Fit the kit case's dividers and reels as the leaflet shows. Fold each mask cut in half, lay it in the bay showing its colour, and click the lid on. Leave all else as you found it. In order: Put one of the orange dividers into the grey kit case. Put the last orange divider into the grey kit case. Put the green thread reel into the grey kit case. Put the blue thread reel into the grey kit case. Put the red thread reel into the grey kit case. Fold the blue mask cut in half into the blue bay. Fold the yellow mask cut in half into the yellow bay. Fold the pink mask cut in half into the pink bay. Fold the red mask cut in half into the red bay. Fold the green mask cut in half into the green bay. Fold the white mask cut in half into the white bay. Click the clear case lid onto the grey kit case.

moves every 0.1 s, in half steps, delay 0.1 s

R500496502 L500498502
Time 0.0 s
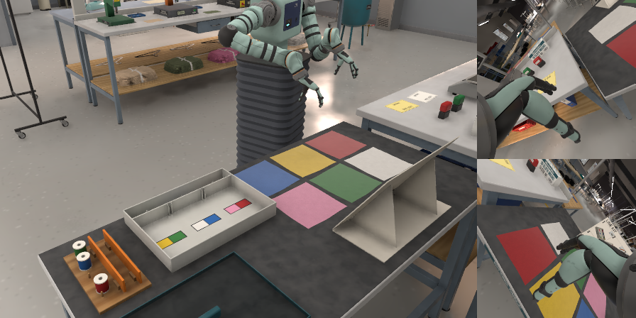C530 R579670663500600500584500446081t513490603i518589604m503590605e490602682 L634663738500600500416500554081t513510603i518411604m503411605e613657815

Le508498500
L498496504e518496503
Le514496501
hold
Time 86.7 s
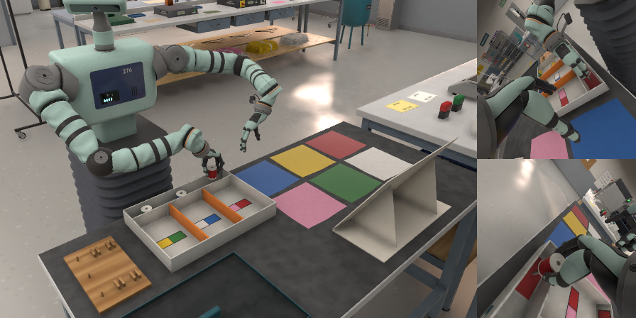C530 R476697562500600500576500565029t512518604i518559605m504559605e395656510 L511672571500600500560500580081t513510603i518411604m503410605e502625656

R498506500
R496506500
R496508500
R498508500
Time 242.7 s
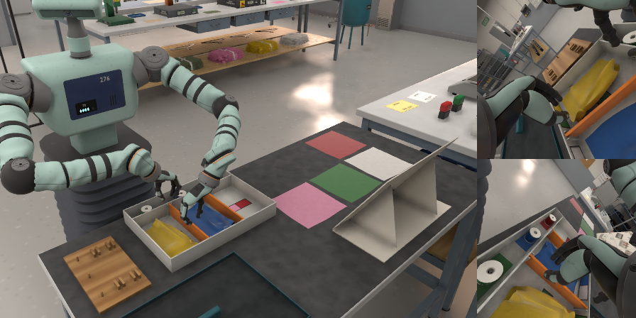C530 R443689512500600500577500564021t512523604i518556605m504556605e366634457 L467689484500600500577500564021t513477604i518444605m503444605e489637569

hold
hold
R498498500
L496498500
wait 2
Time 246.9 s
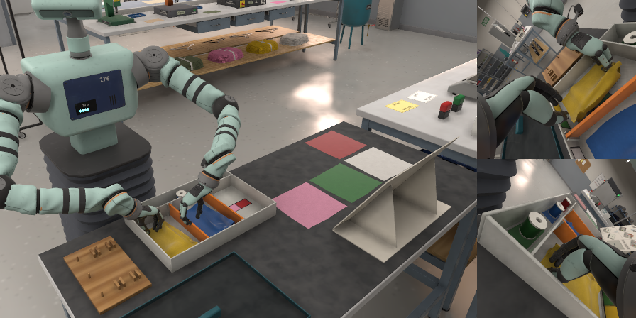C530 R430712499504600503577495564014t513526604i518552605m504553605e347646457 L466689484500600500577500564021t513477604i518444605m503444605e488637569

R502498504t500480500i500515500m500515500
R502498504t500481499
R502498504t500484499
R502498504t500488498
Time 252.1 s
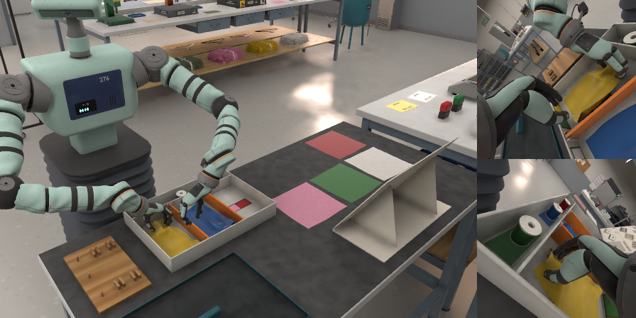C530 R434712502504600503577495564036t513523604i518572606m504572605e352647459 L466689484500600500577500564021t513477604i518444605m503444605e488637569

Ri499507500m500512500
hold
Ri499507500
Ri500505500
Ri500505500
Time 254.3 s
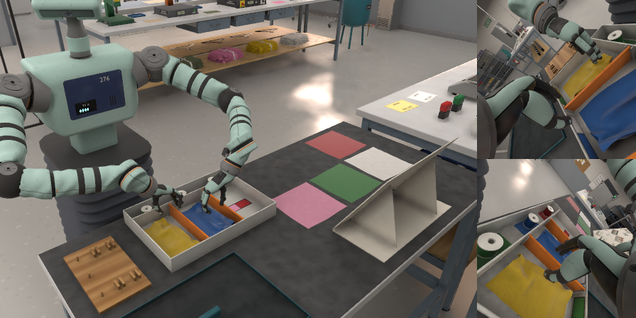C530 R445693499503600503577496564048t513524604i517584606m504584605e359636455 L484683492500600499577501564040t513487604i518435605m503435606e493633576

R567482482496500502500 L541492522
R565482482 L541492522
R563482482 L539492520
R555484485498502500500 L535492518
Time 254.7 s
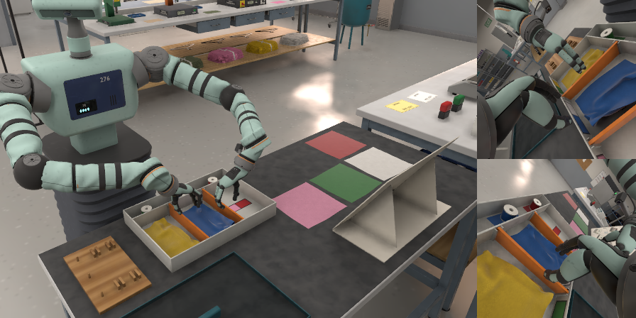C530 R460689495501600502576498564048t513524604i517584606m504584605e372633460 L493682497499600499577501564040t513487604i518435605m503435606e495631579

R545486487 L529494516
R533492490496500500500 L521494511
R522492493 L512494507
R508494496 L504494504
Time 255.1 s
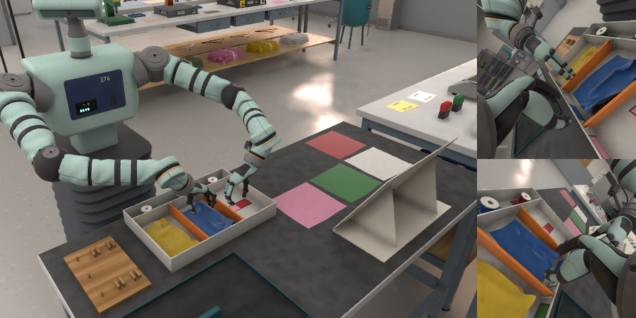C530 R470687493500600500577500564048t513524604i517584606m504584605e382631467 L500682500499600499577501564040t513487604i518435605m503435606e495630581

R500496500
hold
hold
hold
B500505500
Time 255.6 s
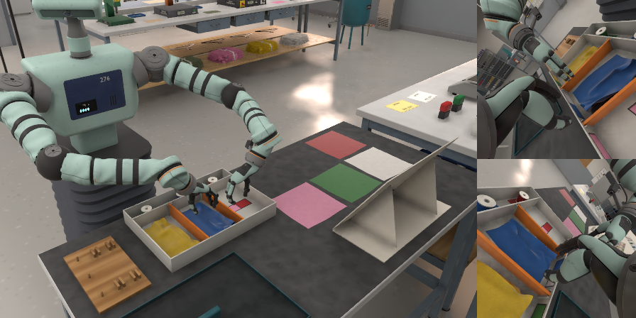C530 R471687492500600500577500564048t513524604i517584606m504584605e383631468 L500682500500600500577501564040t513487604i518435605m503435606e495630581

B500514500
B500524500
B501533500
B501541500
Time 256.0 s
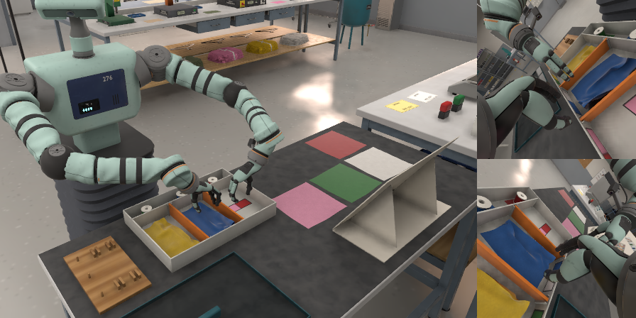C530 R475687495501600500577499564048t513524604i517584606m504584605e388631471 L504681503500600500577500564040t513487604i518435605m503435606e500630585

R504498504500500500500 L504500506 B501549500
B501555500
B501560500
B501564500
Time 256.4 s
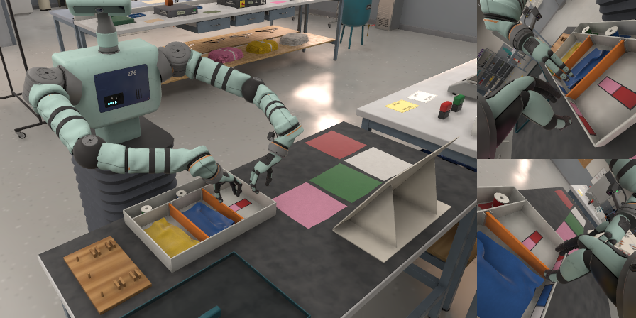C530 R492687509501600500577499564048t513524604i517584606m504584605e404631485 L521682517500600500577500564040t513487604i518435605m503435606e516630598

B501566500
B501566500
B501566500
B501564500
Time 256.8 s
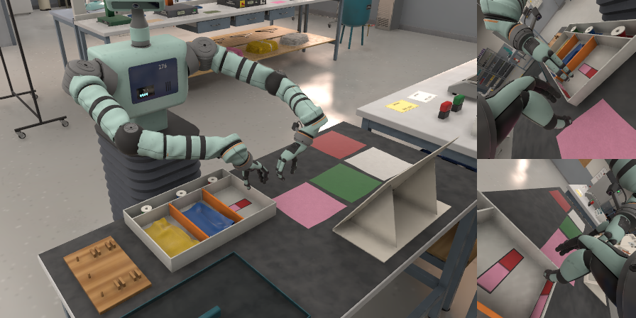C530 R515687528500600500577500564048t513524604i517584606m504584605e426631503 L544682536499600500577501564040t513487604i518435605m503435606e539630616

B501560500
B501554500
B501548500
B501541500
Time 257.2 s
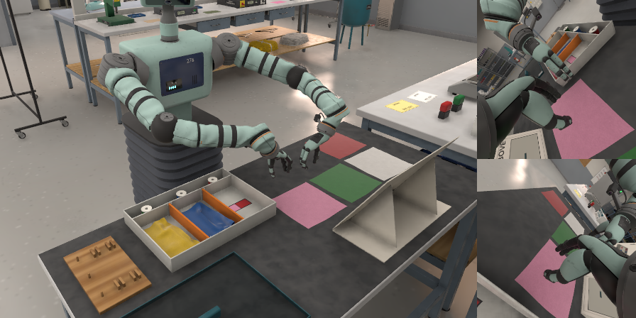C530 R536687545500600500577500564048t513524604i517584606m504584605e447631520 L565682553499600499577501564040t513487604i518435605m503435606e559630633

B500532500
B500522500
B500512500
R492496498
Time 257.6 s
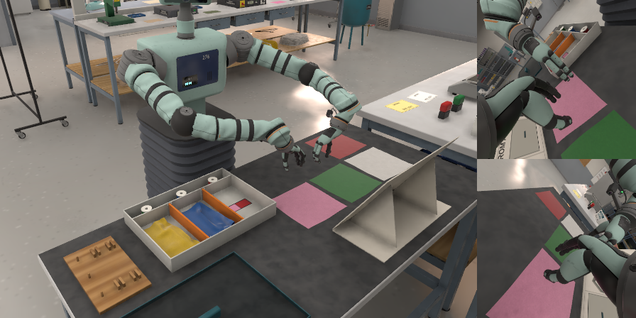C530 R547687554500600500577500564048t513524604i517584606m504584605e458631529 L576682562499600499577501564040t513487604i518435605m503435606e571630642

hold
hold
hold
hold
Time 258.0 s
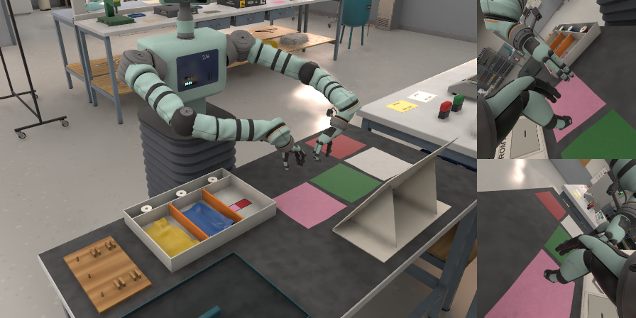C530 R547687554501600500577499564048t513524604i517584606m504584605e459631530 L576682562500600500577500564040t513487604i518435605m503435606e572630643

hold
hold
hold
hold
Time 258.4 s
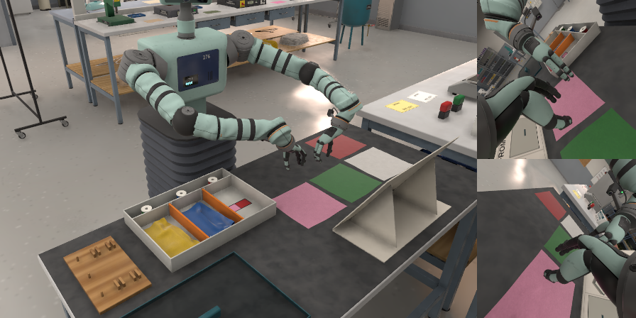C530 R548687555500600500577500564048t513524604i517584606m504584605e459631530 L577682563499600500577501564040t513487604i518435605m503435606e571630643

hold
R498502500t500490500i500497500m500495500
R498508500i500491500m500489500
R498514500i500489500m500488500
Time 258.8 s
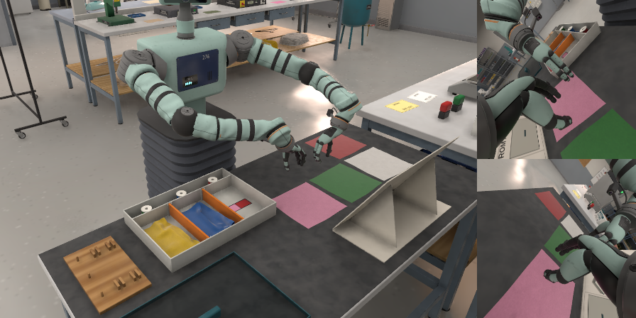C530 R547688555500600500577500564048t513522605i517583606m504583605e459631530 L576682562500600500577501564040t513487604i518435605m503435606e571630643

R498520500500502500500i500490499m500488500
R500528498i501491499m500493500
R500532498t500499500i501496500m500495500
R500534498500502500500i500495500m500496500
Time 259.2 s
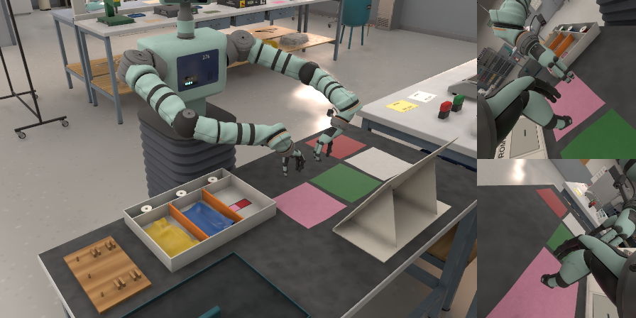C530 R548693554500600500577500563044t513514605i517570605m504570605e460634532 L576682563500600500577501564040t513487604i518435605m503435606e571630643

R500534500t500506499i500496500m500498500
R500532500t500499500i500498500m500498500
R500532500498502500500t500505500i500497500m500498500
R498534498t500497500i500500501m500499500
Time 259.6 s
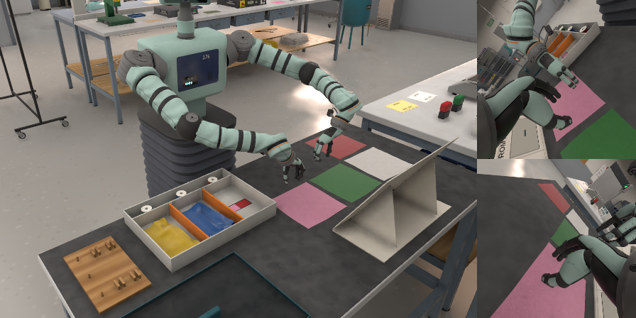C530 R549701554500600501578500563037t513516604i518566605m504566605e461639537 L576682563500600500577501564040t513487604i518435605m503435606e571630643

R498534500t500498500i500499500
R498528500i500501500
R498522500
R496516500
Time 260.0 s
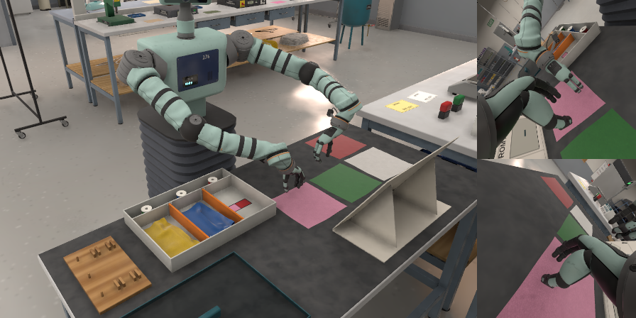C530 R549709554500600500578500562039t513514604i518565605m504565605e463642542 L576682563500600500577501564040t513487604i518435605m503435606e571630643

R496510500
hold
hold
hold
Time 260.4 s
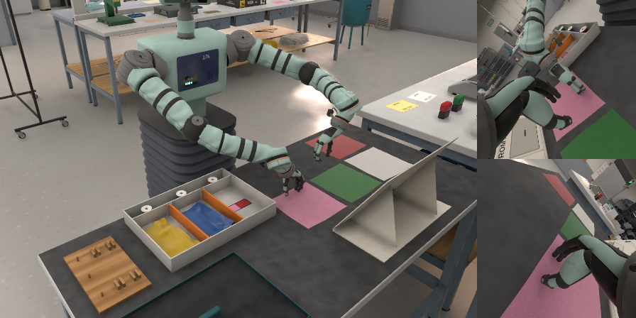C530 R549713554500600500578500562039t513514604i518566605m504565605e464644544 L576682563500600500577501564040t513487604i518435605m503435606e571630643

hold
hold
R494494500
hold
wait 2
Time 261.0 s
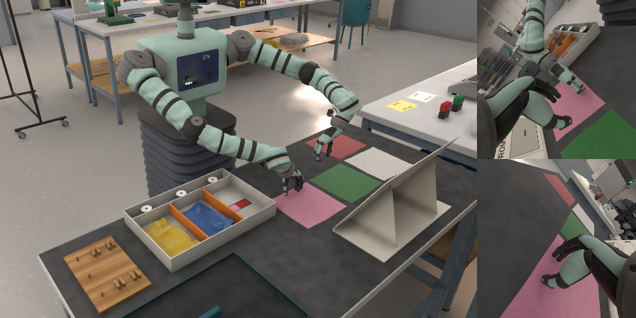C530 R549712554500600500578500562039t513514604i518566605m504565605e464644544 L576682563499600500577501564040t513487604i518435605m503435606e571630643

hold
R496498502
R496500502
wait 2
R496498500
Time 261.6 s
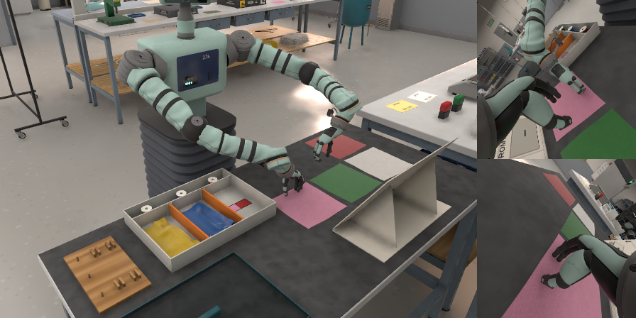C530 R549713554500600500578500562039t513514604i518566605m504565605e464644544 L576682563500600500577501564040t513487604i518435605m503435606e571630643

hold
R496498500
hold
R496498500
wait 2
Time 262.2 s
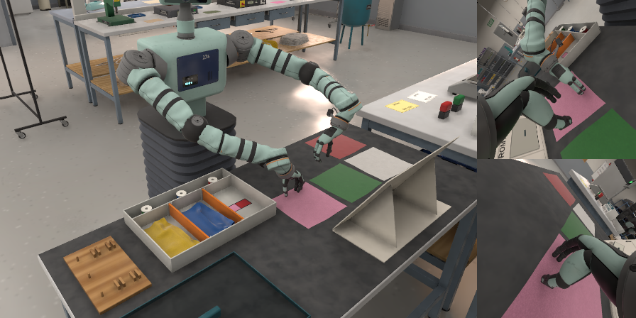C530 R549713554500600500578500562039t513514604i518566605m504565605e464644544 L576682563500600500577501564040t513487604i518435605m503435606e571630643

R492498504 L494500498
R491498509 L490502497
R487498513i500499500 L484506495
R483498519 L480508495
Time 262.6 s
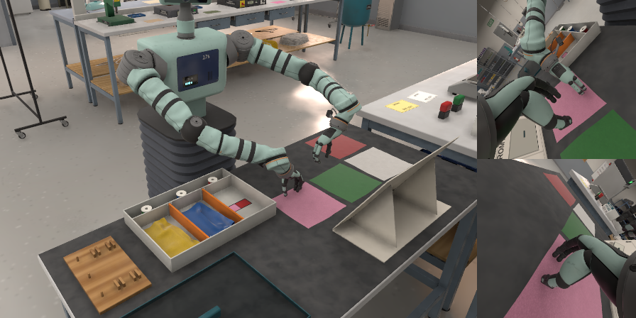C530 R548713555500600500578500562039t513514604i517566605m504565605e463644543 L575683562499600500577501564040t513487604i518435605m503435606e571630643

R477498523 L476512493
R476498528 L473514490
R476498528i501500500 L471514490
R476498528 L471516490
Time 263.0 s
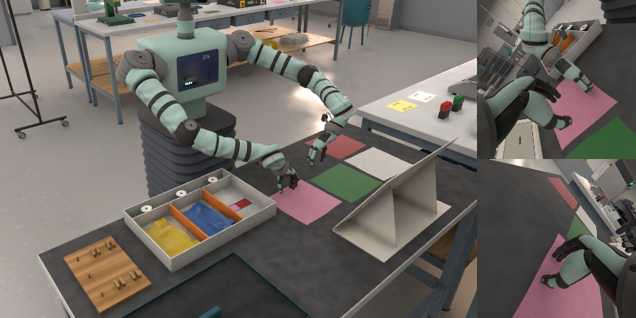C530 R544713559500600499578500562039t513513604i517565605m504565605e459646539 L570686560500600500577501564040t513487604i518435605m503435606e570633642

R476498528 L471518490
R476498528 L473518492
R476498528 L473516490500500498500
R476498528i501501500 L473516490
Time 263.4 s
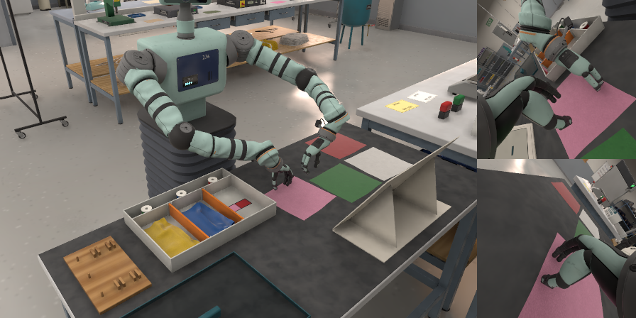C530 R539713565500600499578500562039t513513604i518565605m504565605e455646536 L565691557500600500577500564040t513487604i518435605m503435606e569636640

R476498528 L473518492
R475498526 L473520492500502500500
R475498526 L475520491
R476498528e492498492 L475520491
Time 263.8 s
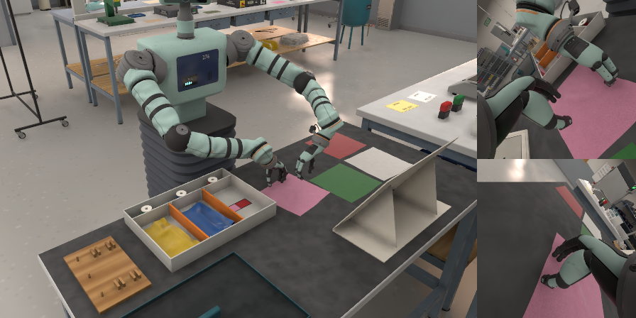C530 R535713571500600499578500562039t513513604i518566605m504565605e452647534 L560696555500600500577500563040t513487604i518435605m503435606e567638638

R476498528 L476522493500502500500
R478498527m500501501 L476522493
R478498527 L475520491
R477498525i499500500 L475520491
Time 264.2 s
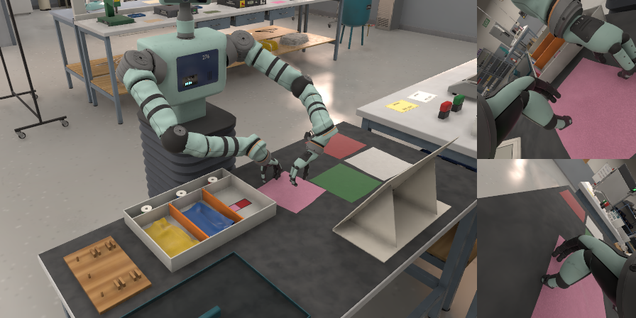C530 R530713576500600500578500562040t513513604i518566605m503565605e449647532 L555701553500600500578500563040t513487604i518435605m503435606e564642636

R479500523 L480518493
R481500519 L484514495
R485500515 L486510497500502500500
R489500511 L490504499
